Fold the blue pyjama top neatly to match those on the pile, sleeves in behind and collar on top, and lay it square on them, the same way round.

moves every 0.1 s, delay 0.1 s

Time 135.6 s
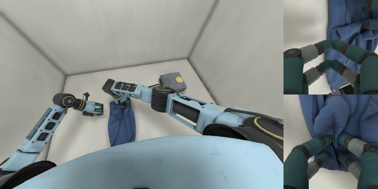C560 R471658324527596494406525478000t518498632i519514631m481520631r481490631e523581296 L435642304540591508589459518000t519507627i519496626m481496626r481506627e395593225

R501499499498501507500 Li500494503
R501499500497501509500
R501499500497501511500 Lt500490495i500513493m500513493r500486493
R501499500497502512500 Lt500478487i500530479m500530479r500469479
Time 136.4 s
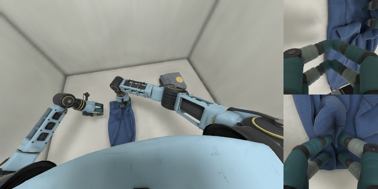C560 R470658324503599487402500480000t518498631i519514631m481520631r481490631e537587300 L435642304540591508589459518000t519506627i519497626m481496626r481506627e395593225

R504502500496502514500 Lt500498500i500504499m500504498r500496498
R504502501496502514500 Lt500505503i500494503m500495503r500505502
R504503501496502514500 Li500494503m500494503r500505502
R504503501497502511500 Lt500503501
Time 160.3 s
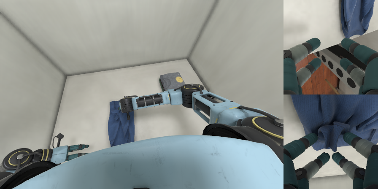C560 R472653321481589541403490476038t518473631i519527631m481510631r481491631e557588303 L424640249560579512577439516030t519523631i519477631m481476631r481524631e420579173

R501500500495500499500
R500500499493500499500
R499500499490500499500
R499501499487500498500
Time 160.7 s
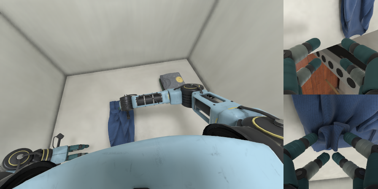C560 R472653321482591536403490476038t518473631i519527631m481510631r481491631e557588304 L424640249560579512577439516030t519523631i519477631m481476631r481524631e420579173

R499501499485500497500
R499502499485500497500
R499502498485500497500
R499502497486500497500
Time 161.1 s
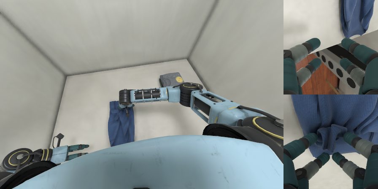C560 R471654321485596522403490478038t518473631i519527631m481510631r481491631e555587304 L424640249560579512577439516030t519523631i519477631m481476631r481524631e420579173

R501502494486500497500
R502502490486500497500
R503502486486500497500
R504502484487500496500
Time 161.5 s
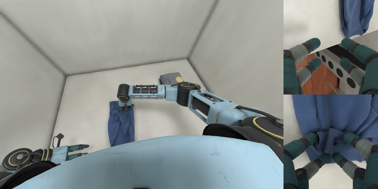C560 R471655319489599505403490480038t518473631i519527631m481510631r481491631e552586304 L424640249560579512577439516030t519523631i519477631m481476631r481524631e420579173

R505502483488500497500
R504502484490499497500
R505502485491500497500
R504503486492500497500
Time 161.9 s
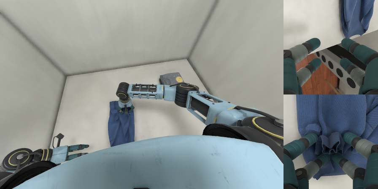C560 R472656313492599491402491481038t518473631i519527631m481510631r481491631e550587303 L424640249560579512577439516030t519523631i519477631m481476631r481524631e420579173

R504504486493500498500
R503504487494499498500
R503504488495500498500
R503503490496500498500
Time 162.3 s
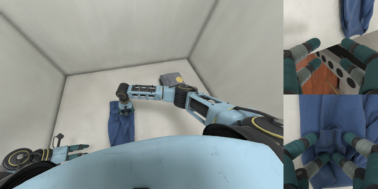C560 R473657308496598481402492482038t518473631i519527631m481510631r481491631e549589302 L424640249560579512577439516030t519523631i519477631m481476631r481524631e420579173

R503500493498500499500
R503495495500500501500
R504489497502500503500
R504484498503501505500
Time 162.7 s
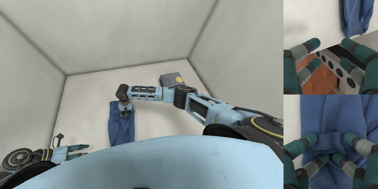C560 R474657306497598479402493482038t518473631i519527631m481510631r481491631e550589302 L424640249560579512577439516030t519523631i519477631m481476631r481524631e420579173

R505482499503501506500e518496506
R505482498503501506500
R507485497503501506500
R508488496503501507500
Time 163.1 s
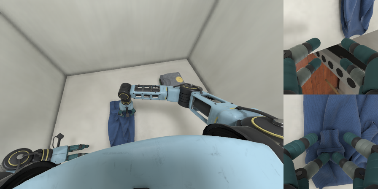C560 R475651306490598483402487482038t518473631i519527631m481510631r481491631e557588304 L424640249560579512577438516030t519523631i519477631m481476631r481524631e420579173

R511489494502500507500
R513489492502500508500
R516490489502500508500
R518491487501501509500
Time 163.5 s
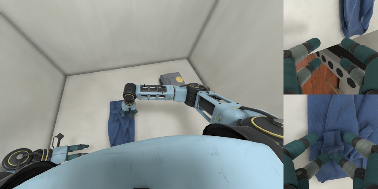C560 R478647304482597486404480482038t518473631i519527631m481510631r481491631e563588303 L424640249560579512577438516030t519523631i519477631m481476631r481524631e420579173

R520492485501501510500
R522492483501501510500
R524492481501500511500
R526493479500500511500
